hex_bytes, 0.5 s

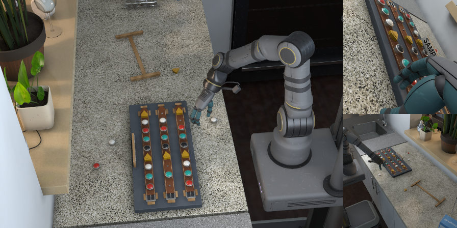R 71 1427 1348, -1 100 0, -75 0 -66, 42, tips 13 12 104, 20 67 105, 5 67 106. Base. Camera 1481, -2 72 69, 100 3 0

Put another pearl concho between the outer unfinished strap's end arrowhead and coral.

8056228AC80F7FA777784800800800800800800800800800800800800
